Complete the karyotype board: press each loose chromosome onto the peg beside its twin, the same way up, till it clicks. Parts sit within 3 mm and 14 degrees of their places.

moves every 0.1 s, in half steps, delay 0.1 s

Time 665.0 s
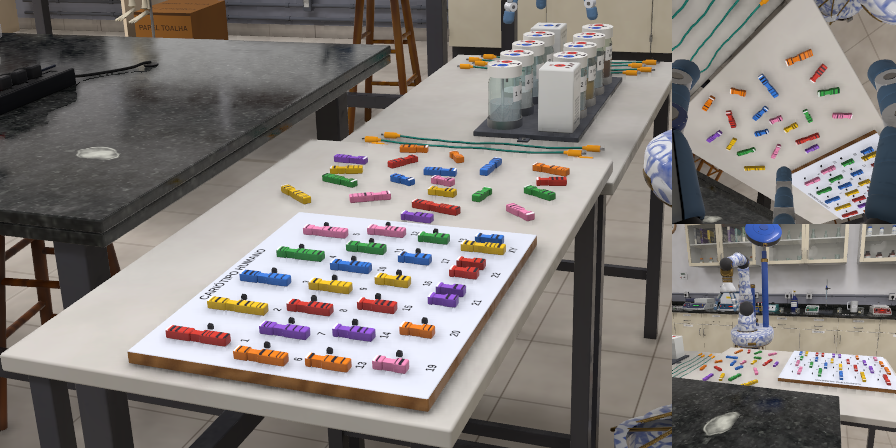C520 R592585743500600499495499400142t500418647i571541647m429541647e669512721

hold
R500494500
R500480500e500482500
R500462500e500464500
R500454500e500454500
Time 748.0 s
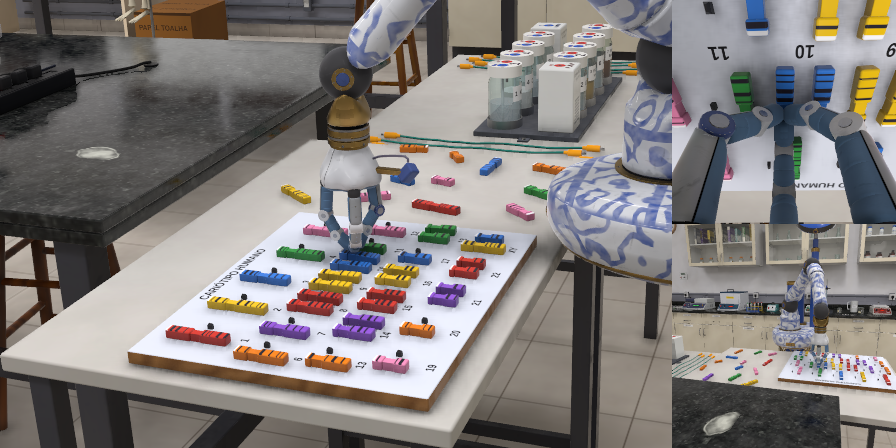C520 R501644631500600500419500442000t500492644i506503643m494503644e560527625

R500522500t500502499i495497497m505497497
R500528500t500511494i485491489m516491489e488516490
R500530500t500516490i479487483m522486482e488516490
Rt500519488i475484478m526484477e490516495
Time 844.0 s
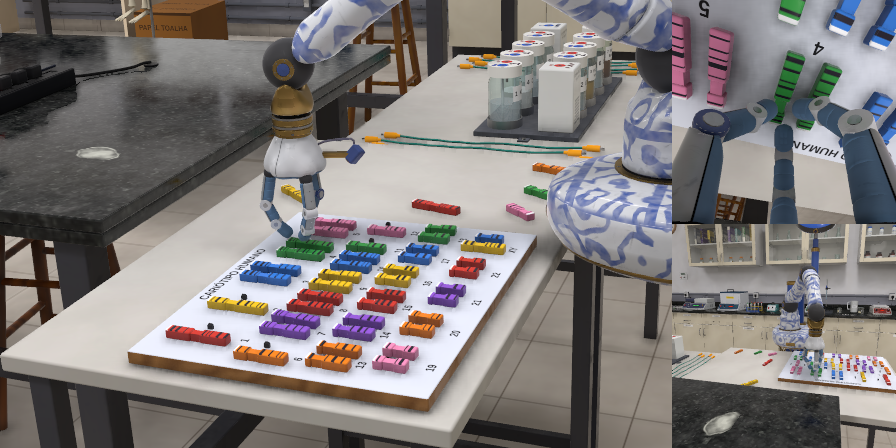C520 R481642644500600500439500421014t500486647i513508647m486508647e549538633

R502506506500534500500t500501500i498499500m502499500
R501508502500532500500t500508497i491495495m510494495
R500512500500520500500t500503499i496498498m505497498
R500516500500508500500t500498502i503502503m497502503
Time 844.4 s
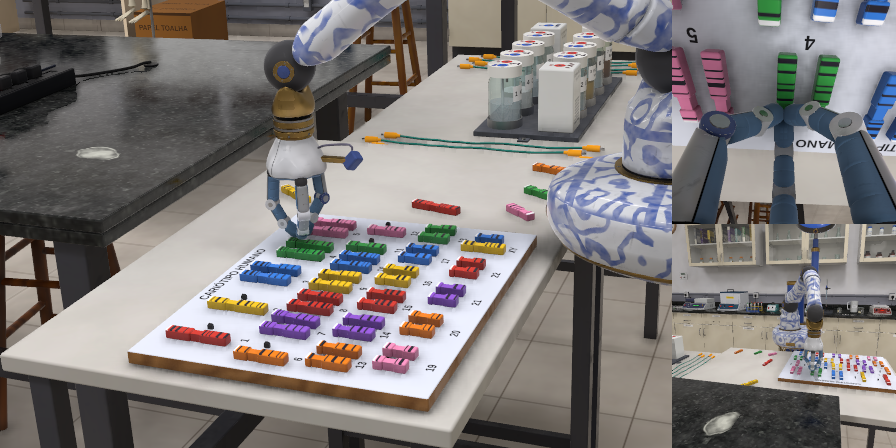C520 R481644645500600500420500440000t500492645i506503644m494503644e549539632

R502518499t500498501i502501501m499501501
R502524499t500503499i495497497m506497497
R500530500t500509495i488493492m512492492
R499530498t500512494i484490490m516490489
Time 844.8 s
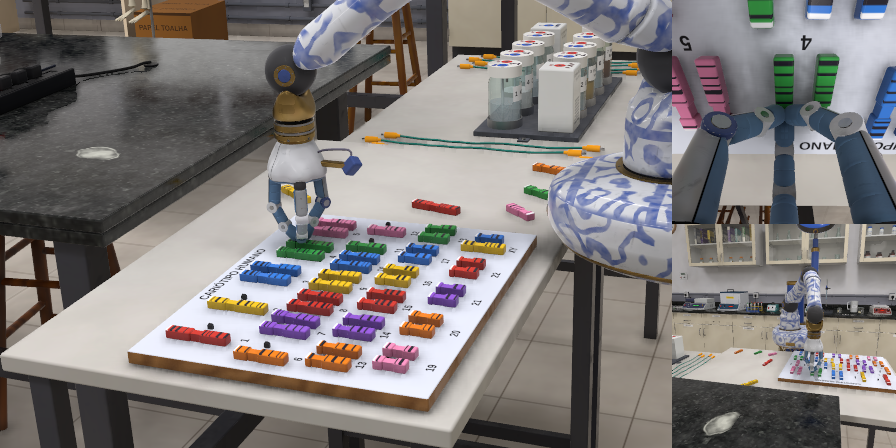C520 R482645645500600500419500441000t500494643i506505644m494504644e548540632

R497530499t500514492i480488486m520488485
R497526497t500515491i479487484m521487483
R497512497t500510495i486490490m515490489
R497494497t500498501i498498499m503498498
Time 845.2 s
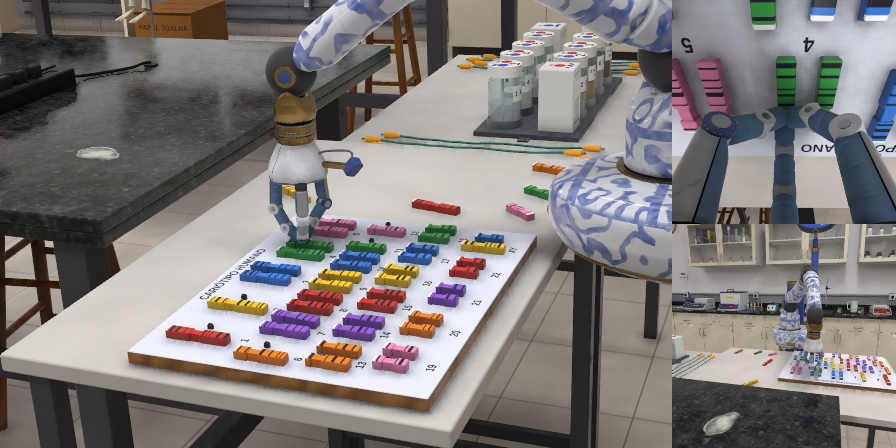C520 R482645646500600500419500441000t500494643i505504643m494504644e548540632

R497472497t500485503i512506503m489506502e511486494
R500456500t500480503i518510503m483510502e514480493
R502464499t500482502i517510502m483510502
Ri511506501
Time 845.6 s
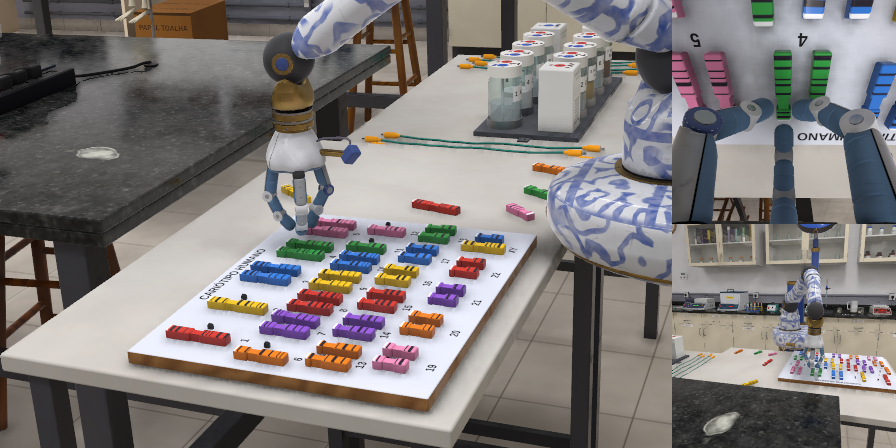C520 R482639645500600500419500441026t500478646i517510646m483510646e550538631

hold
hold
R500500519500508500500
R498500541500518500500
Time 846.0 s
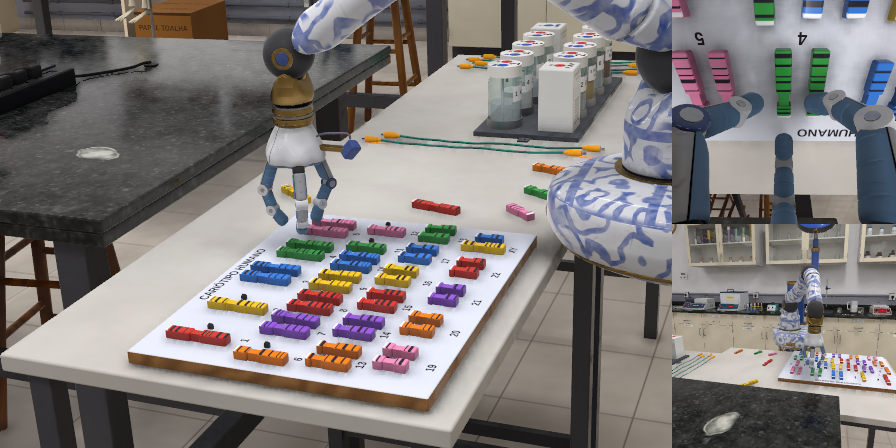C520 R482639646500600500418500443041t500471646i525514646m475514646e550537631

R495500570500530500500
R494500591500540500500
R495500610500548500500
R495500617501550502500
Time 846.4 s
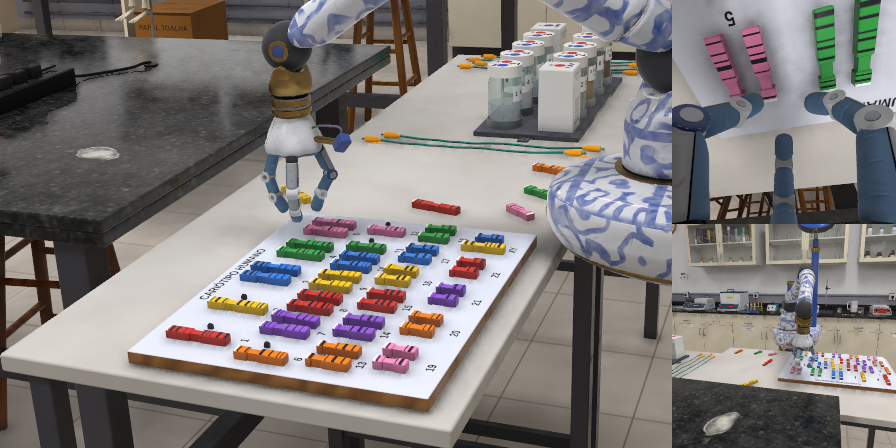C520 R480639664500600500406500467041t500471646i525514646m475514646e548539639

R494500619501550502500
R494500619500552500500
R494500619500552500500
R496502618501552502500e483546559
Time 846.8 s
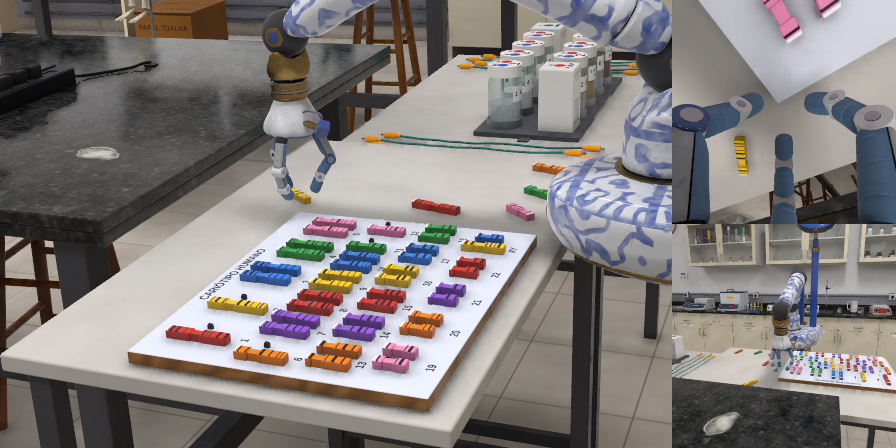C520 R479639686501600500400501499041t500471646i525514646m475514646e545544648

R495502617501552502500
R494504615501550502500
R494510602501544502500
R496516584501536502500
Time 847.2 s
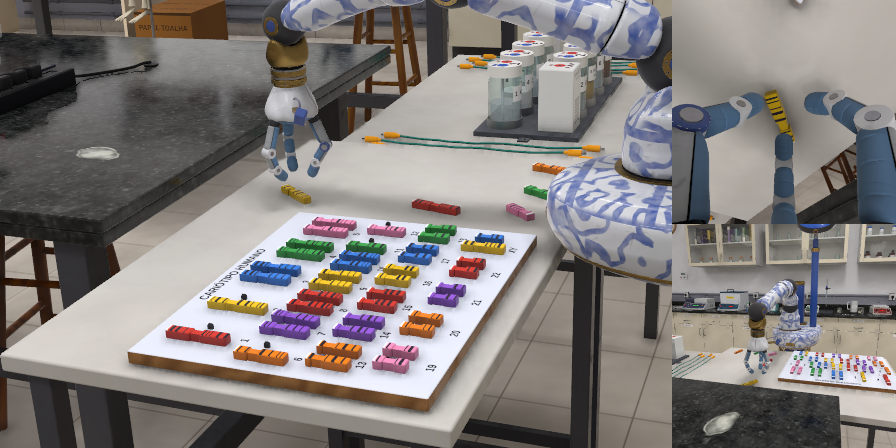C520 R478640713500600500408500539041t500471646i525514646m475514646e542559667

R497522558500526500500
R498524537500516500500
R498518518501508502500
hold
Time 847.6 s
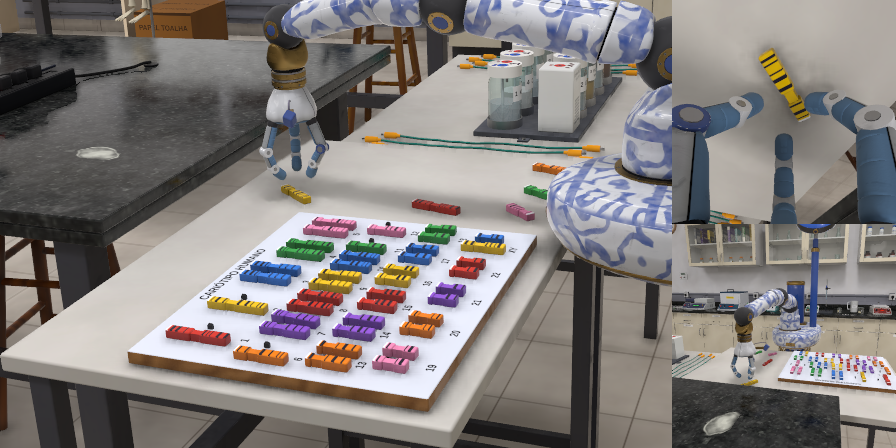C520 R477644722501600499414501551041t500471646i525514646m475514646e542567674

hold
hold
R499512498
R497524497
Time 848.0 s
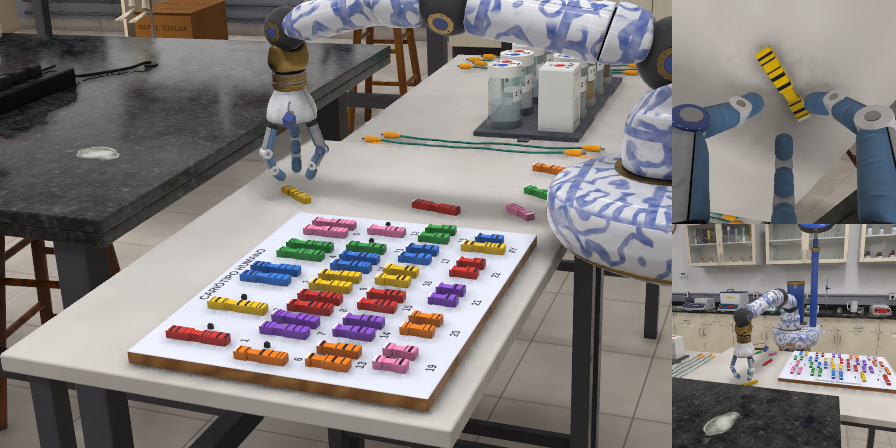C520 R477644722500600500414500551041t500471646i525514646m475514646e542568675

R497534497
R499534498t500502500i498499500m502499500
R502526499t500508500i493496500m507496500
R500516500t500511500i490494500m510494500
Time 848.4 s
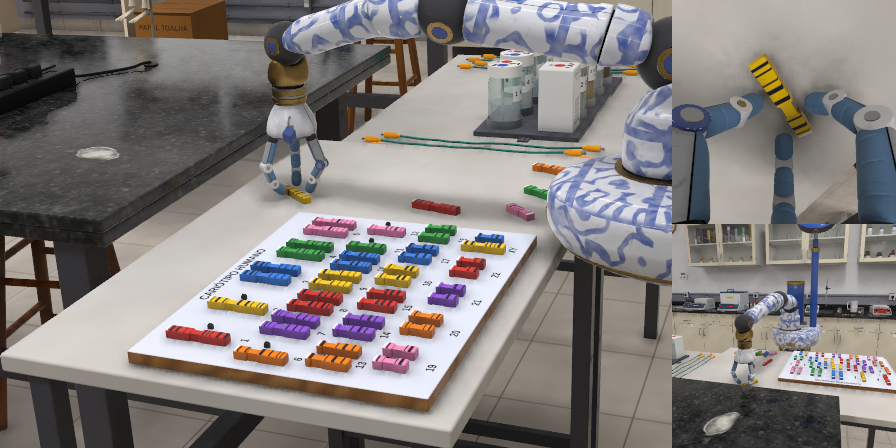C520 R477652721500600500414500551036t500474646i523513646m477513646e541571675

Rt500501500i498499500m502499500
Rt500504499i495497498m505497498
Rt500504499i495497498m505497498
Rt500505499
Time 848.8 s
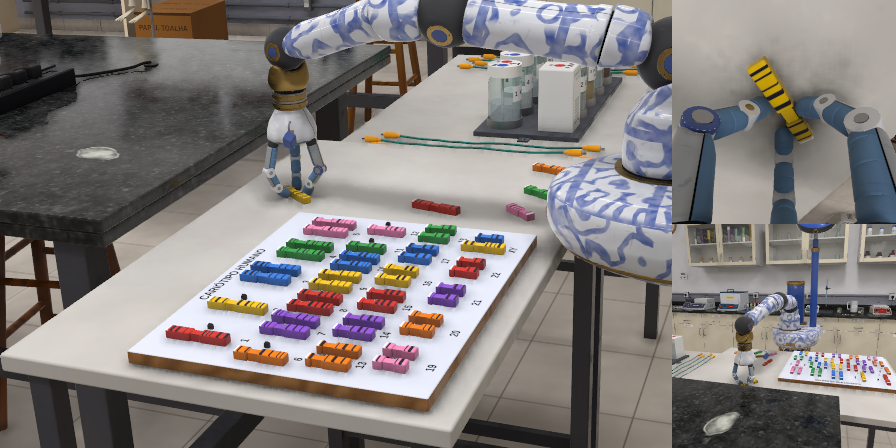C520 R477652721500600500414500551021t500481646i516509645m484509645e541572675

hold
hold
R500480500
R501460497i496498498m503500499
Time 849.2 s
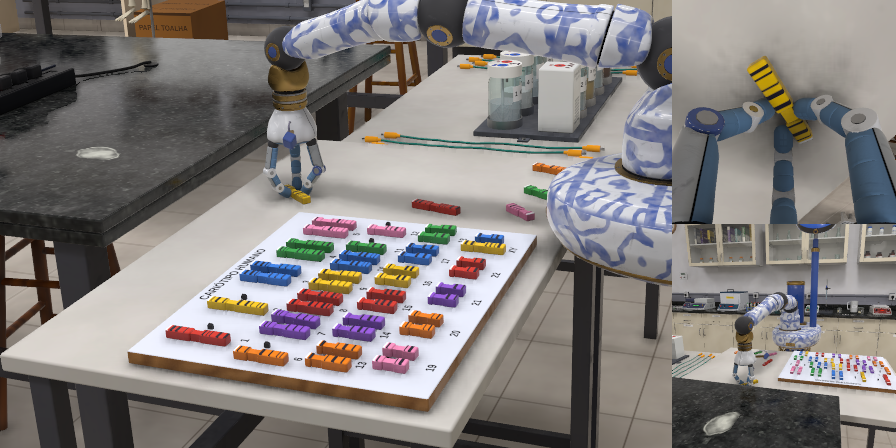C520 R477651721500600500414500551019t500482646i516509646m485508645e541571675

R502446482500496500500
R503446461500490500500
R503454431502482499500i496498499
R506468404501478497500e501430419
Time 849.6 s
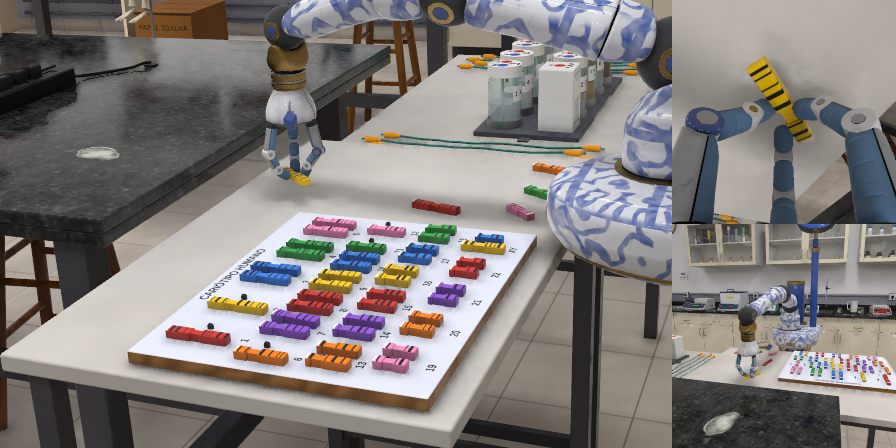C520 R477641714499600500411499545019t500482646i516509645m485508645e542559667

R506484387499474498500e504438411
R507494383499472498500t500502499
R508498380499470498500
R508498378499470498500
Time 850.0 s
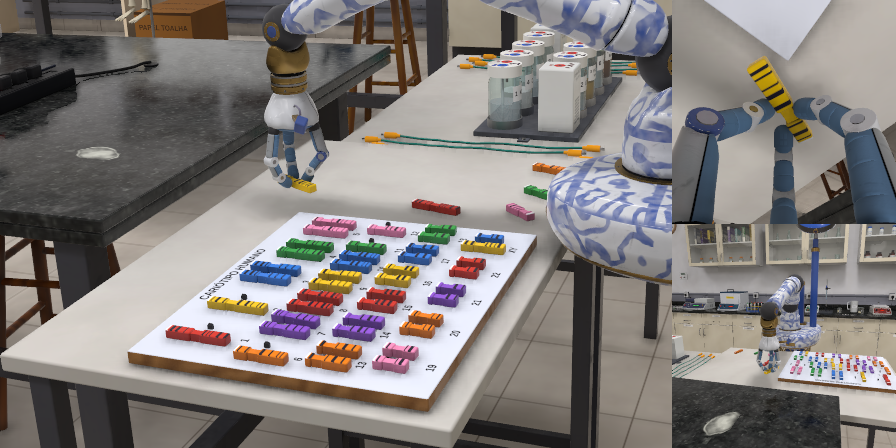C520 R479639692500600500404500529019t500483646i516509646m485508645e543549653

R508498378500472500500
R508500378500472500500
R508500378499470498500i496497498
R506498381499470498500
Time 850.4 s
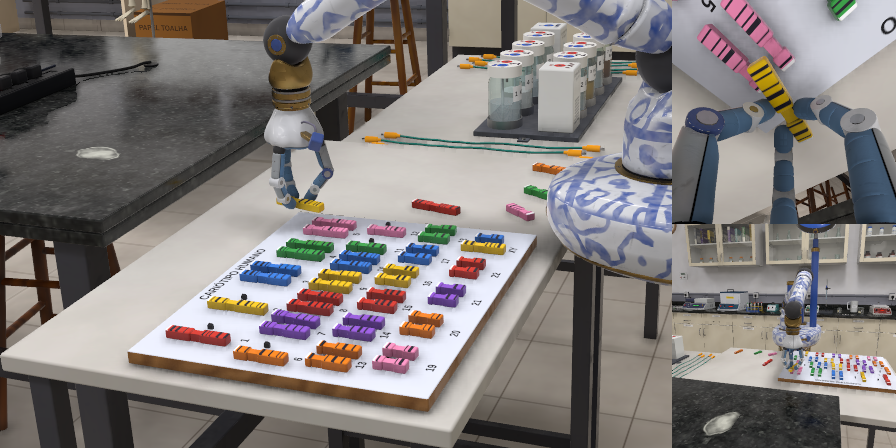C520 R480639664500600501400499505019t500483645i516509646m485508645e548540636

R505498396499476498500e515490448
R506498415499480498500t500501500m503500499e514494455
R504500439499486498500i495498498
R501500461498490501500
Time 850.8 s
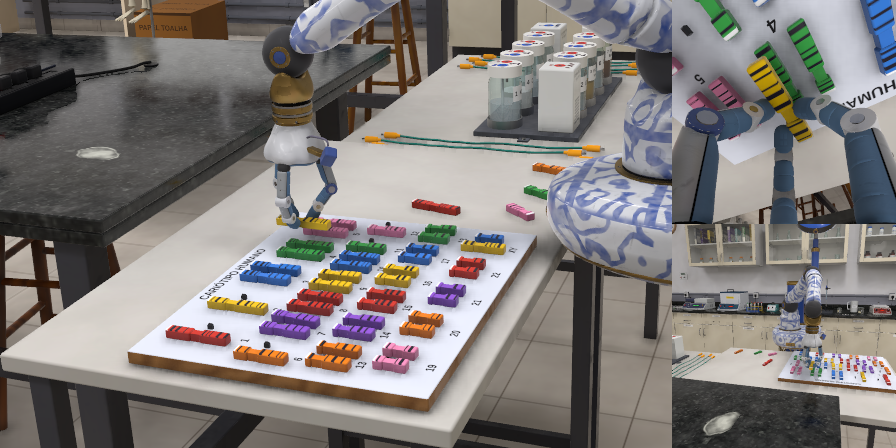C520 R481639646500600501400500491019t500482646i516509646m485508645e550538628

R500500483t500502499i496498498m503499499
hold
hold
R500500500
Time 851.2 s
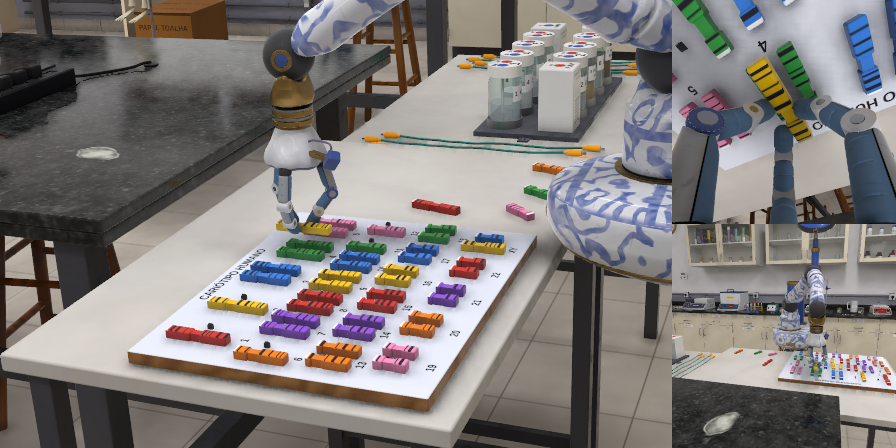C520 R481639643500600500401500488019t500483646i516509646m485508645e551538626

hold
B500505500
B500514500
B501524500
B501532500
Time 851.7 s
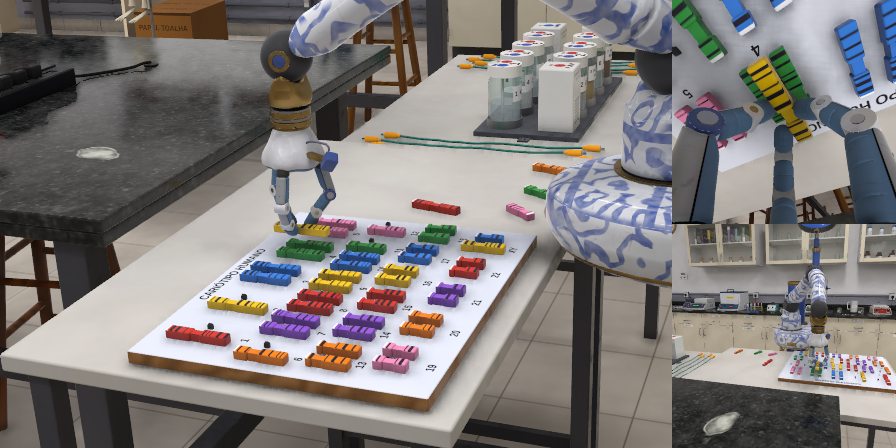C520 R479639638500600500401500488019t500483646i516509646m485508645e549538622

B502539500
B502544500
B502547500
B501547499
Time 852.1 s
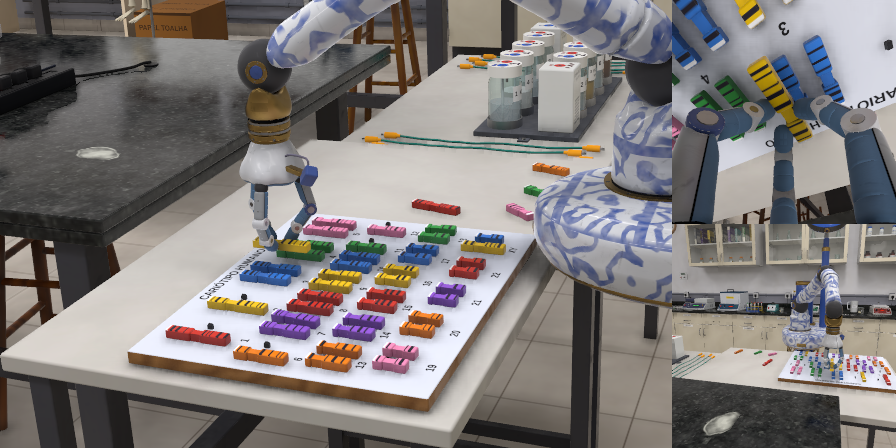C520 R471639622500600500401500488019t500483646i516509646m485508645e541538606

B501545499
B501541500
B501534500
B501526500
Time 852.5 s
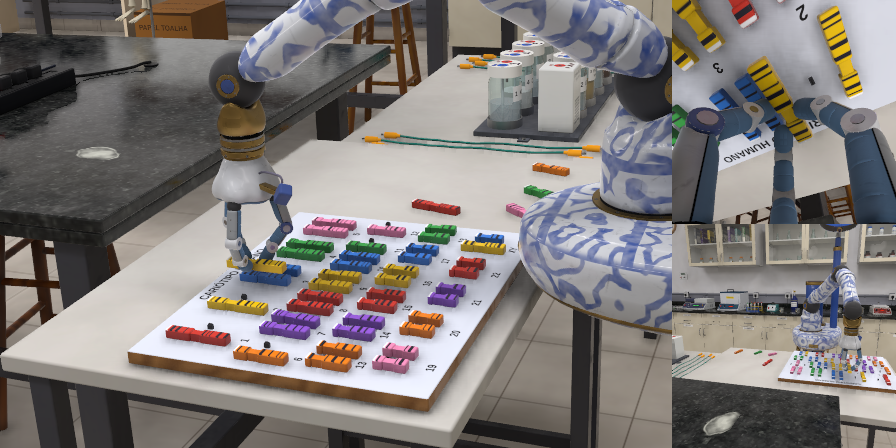C520 R464639606500600500401500488019t500483646i516509646m485508645e534538590

B501517500
hold
hold
hold
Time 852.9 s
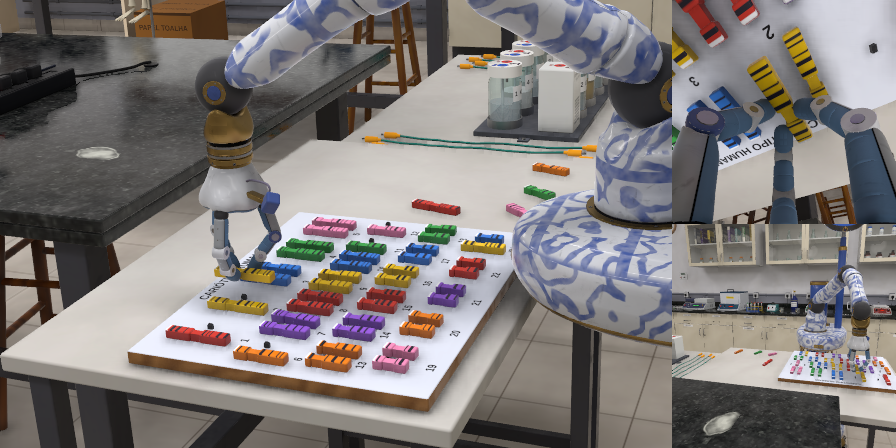C520 R462639603500600500401500488019t500483646i516509646m485508645e532538586

hold
hold
hold
Rm504500499
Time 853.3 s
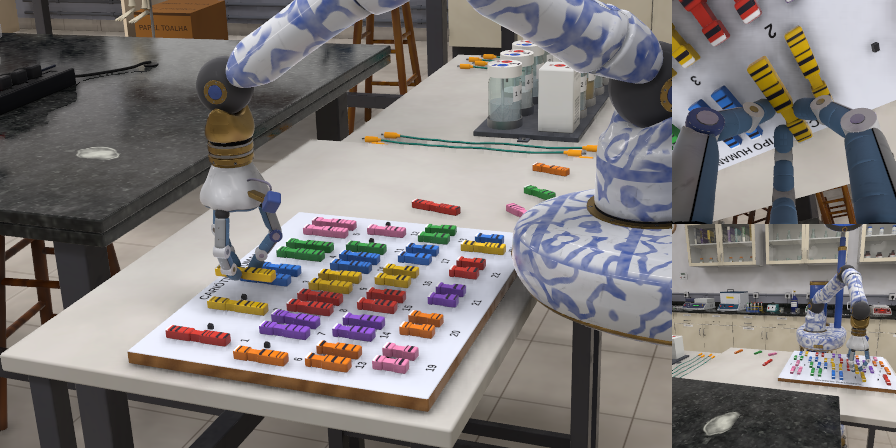C520 R462639603500600500401500488019t500483646i516509646m485508645e532538586

hold
hold
R503506501m502499499
R503512501
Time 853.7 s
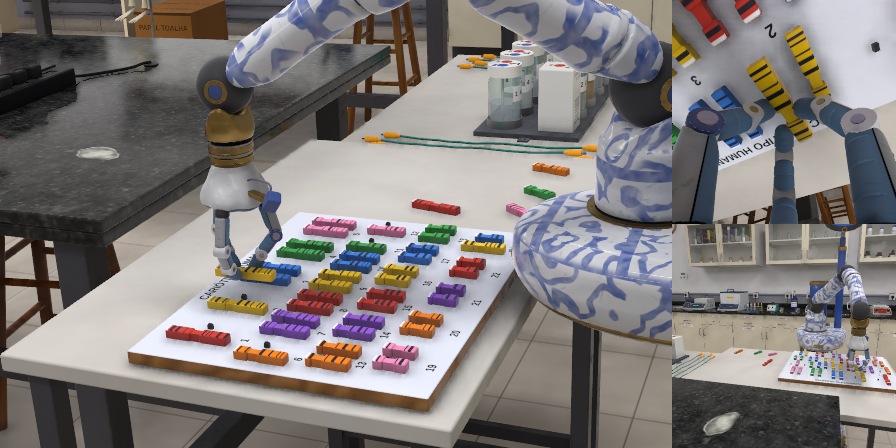C520 R462639603500600500401500488019t500483646i516509646m486508645e532538586

R503518501
R502518499i496498499
R502512499
hold
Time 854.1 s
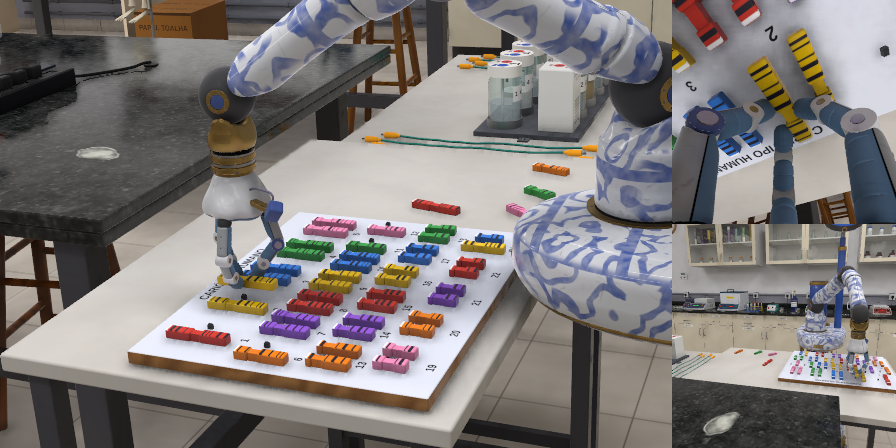C520 R463643603500600500401500488019t500483646i516509646m485508645e531539586

Ri496498498m503499499
hold
R501500502
R501506502
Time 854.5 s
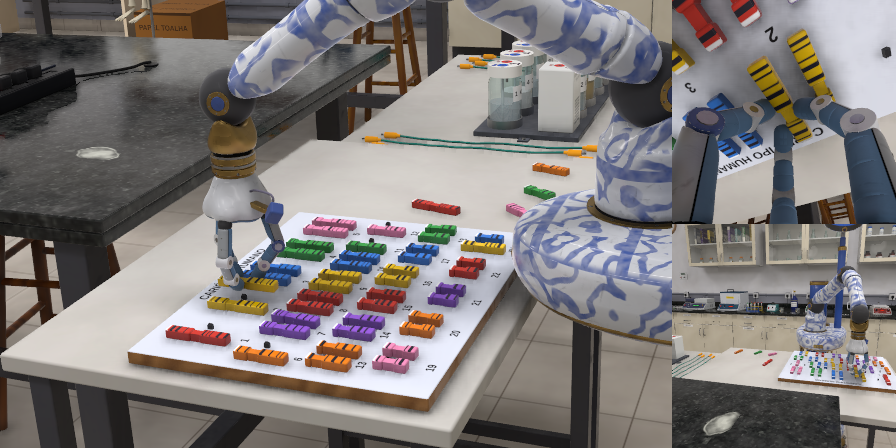C520 R463643603500600500401500488018t500483646i516509646m485508645e531539586

R501512502498500501500
R501514502
R501510502m503500499
R502508499
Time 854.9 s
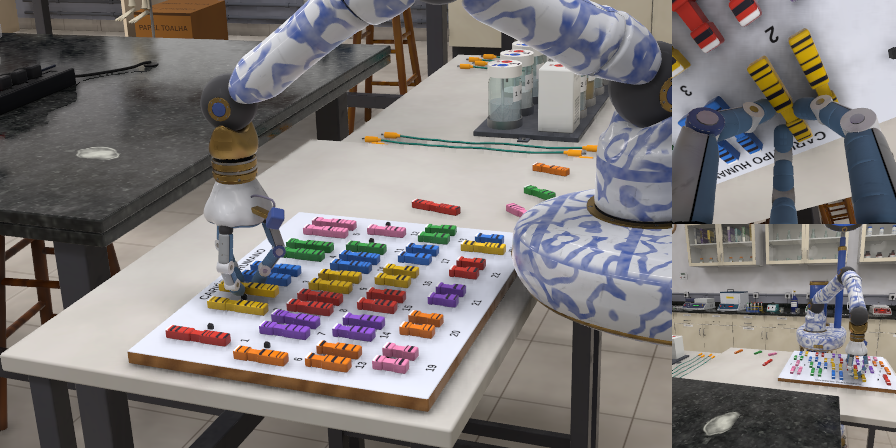C520 R463645603499600499401499488018t500483646i516509646m485508645e530540587

R502508499
R500508500
R500508500
hold
